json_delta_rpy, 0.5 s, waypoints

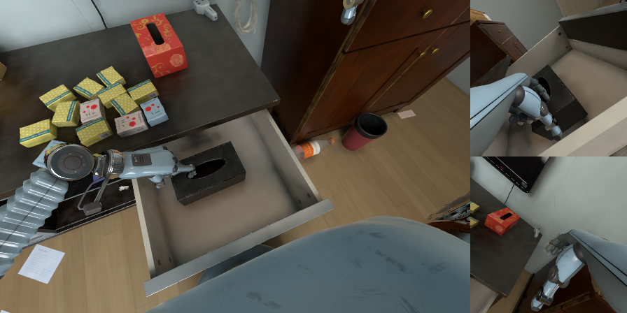R 522 -292 856, 0 0 -100, 100 0 0, 108, tips 16 23 126, 25 155 127, 7 155 127, -11 156 122, -28 156 103. L 470 73 483, -5 10 -99, 3 99 10, 43, tips 16 -43 127, 16 -135 127, 7 -69 83, -9 -63 71, -21 -61 62. Camera 241 -24 1011, 39 -16 -91, -39 -92 0

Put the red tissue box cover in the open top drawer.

{"right": {"position": {"x": 0.0, "y": 0.1, "z": 0.0}, "rotation": {"roll": 0.0, "pitch": -0.1, "yaw": 0.0}}, "left": {"position": {"x": 10.3, "y": -2.8, "z": 196.0}, "rotation": {"roll": 0.2, "pitch": -0.7, "yaw": 23.9}, "thumb": {"thumb_x": -0.3, "thumb_y": 0.0, "thumb_z": -0.1}, "index": {"index_x": -0.1, "index_y": -0.5, "index_z": 0.3}, "middle": {"middle_x": 0.2, "middle_y": 0.0, "middle_z": -0.7}, "ring": {"ring_x": -0.1, "ring_y": 0.8, "ring_z": -0.9}, "little": {"little_x": 0.9, "little_y": 1.0, "little_z": 0.8}}}
